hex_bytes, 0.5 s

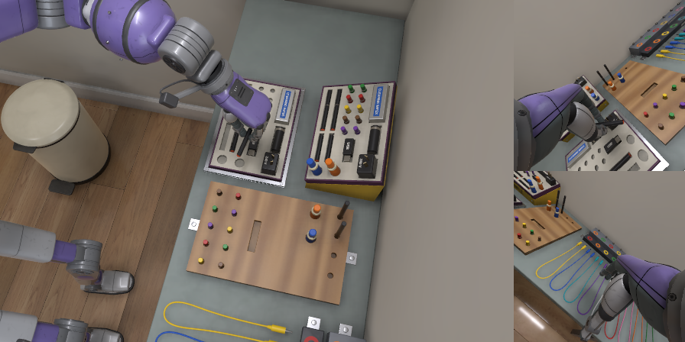R -215 785 -58, -10 99 1, 99 10 -7, 96, tips 15 -12 123, 21 106 124, 4 106 125, -13 107 122. L -29 803 401, 1 100 0, -92 1 40, 0, tips 15 -37 124, 17 -56 126, 7 -45 63, -11 -43 55. Base. Camera 914, -1 93 37, 100 2 0

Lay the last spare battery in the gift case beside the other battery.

80080080080080080000080080080080080080080080080080080080063BAF7AD1849BB360BFF9800800800800800800800800800800800800800800800
